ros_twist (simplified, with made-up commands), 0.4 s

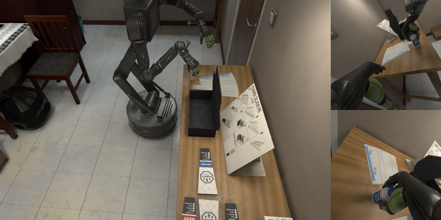R 410 -163 867, 0 1 -100, 95 -31 0, 30, tips 15 20 124, 21 66 125, 4 66 125, -12 61 122, -28 90 109. L 456 138 915, 14 -20 -97, -59 77 -24, 96, tips 15 12 123, 21 -106 124, 4 -106 125, -13 -107 122, -28 -104 102. Base. Camera 553 -1472 1901, -18 65 -74, 97 23 -3

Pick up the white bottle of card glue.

right_twist: {linear: {x: 0.001, y: 0.002, z: -0.009}, angular: {x: 0.00, y: 0.00, z: 0.00}}
right_gripper: {position: 0.015}
right_thumb: {thumb_x: 0.000, thumb_y: 0.000, thumb_z: 0.000}
right_index: {index_x: 0.000, index_y: 0.000, index_z: 0.000}
right_middle: {middle_x: 0.000, middle_y: 0.000, middle_z: 0.000}
right_ring: {ring_x: 0.000, ring_y: 0.000, ring_z: 0.000}
right_little: {little_x: 0.000, little_y: 0.000, little_z: 0.000}
left_twist: {linear: {x: 0.000, y: 0.000, z: 0.000}, angular: {x: 0.00, y: 0.00, z: 0.00}}
left_gripper: {position: 0.096}
left_thumb: {thumb_x: 0.000, thumb_y: 0.000, thumb_z: 0.000}
left_index: {index_x: 0.000, index_y: 0.000, index_z: 0.000}
left_middle: {middle_x: 0.000, middle_y: 0.000, middle_z: 0.000}
left_ring: {ring_x: 0.000, ring_y: 0.000, ring_z: 0.000}
left_little: {little_x: 0.000, little_y: 0.000, little_z: 0.000}
cmd_vel: {linear: {x: 0.000, y: 0.000}, angular: {z: 0.000}}
